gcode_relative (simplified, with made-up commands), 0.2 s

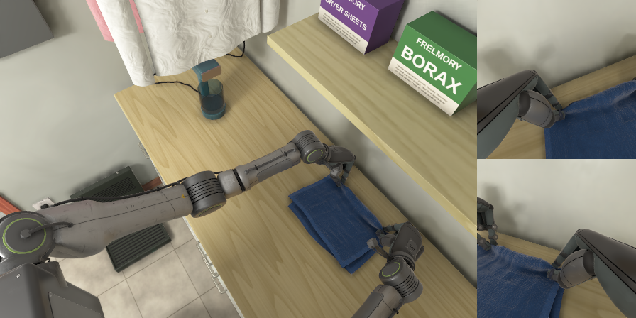R 918 -2 33, 13 50 -85, 97 9 21, 0, tips 21 41 148, 20 60 149, 8 54 75, -12 51 67, -26 50 61. L 915 204 35, 3 -27 -96, -100 -10 0, 0, tips 18 -42 149, 20 -60 149, 7 -54 74, -12 -51 67, -26 -50 61. Camera 384 -138 1048, 23 49 -84, 87 -49 -5

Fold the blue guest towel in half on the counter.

T1 G91 G1 X0.6 Y-0.2 Z1.1
T2 G91 G1 X0.5 Y0.1 Z0.7
